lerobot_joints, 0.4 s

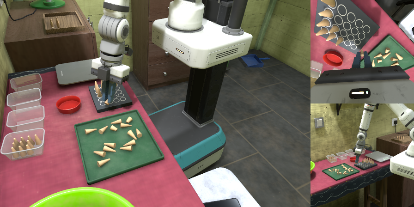R joints -20 39 125 -9 2 -2, 501 156 57, 21 7 -97, -51 86 -5, 10. Torso joints 486. Base. Camera 715 721 506, -46 -64 -62, -83 56 4
{"j1.pos": -19.7, "j2.pos": 39.3, "j3.pos": 125.3, "j4.pos": -9.1, "j5.pos": 2.5, "j6.pos": -2.0, "grip.pos": 9, "t1.pos": 485.8, "forward.pos": 0.0, "left.pos": 0.0, "turn_left.pos": 0.0}

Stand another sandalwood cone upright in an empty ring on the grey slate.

{"j1.pos": -24.0, "j2.pos": 40.4, "j3.pos": 120.7, "j4.pos": -28.7, "j5.pos": 23.9, "j6.pos": 0.5, "grip.pos": 7, "t1.pos": 485.8, "forward.pos": -0.1, "left.pos": 0.0, "turn_left.pos": 0.0}
